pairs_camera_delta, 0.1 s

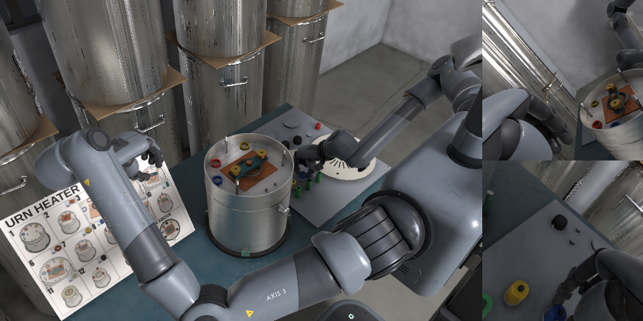R 209 41 1329, 1 71 71, -66 -53 54, 4, tips 15 33 123, 25 61 124, 6 44 68, -13 40 60. L -198 17 860, 18 46 87, -49 81 -33, 20, tips 17 -29 123, 25 -65 125, 6 -65 124, -14 -66 121. Base. Camera 991, 0 -71 -70

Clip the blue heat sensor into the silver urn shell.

R: position x=-1 y=-12 z=-12 grip=-4 thumb thumb_x=+5 thumb_y=+16 thumb_z=-5 index index_x=-2 index_y=-15 index_z=-6 middle middle_x=+0 middle_y=+0 middle_z=-2 ring ring_x=+0 ring_y=+0 ring_z=-2 | L: grip=+1 thumb thumb_x=+0 thumb_y=+1 thumb_z=+0 index index_x=+0 index_y=+0 index_z=+0 middle middle_x=+0 middle_y=+0 middle_z=+0 ring ring_x=+0 ring_y=+0 ring_z=+0 | base forward=+0 left=+0 turn_left=+0.0
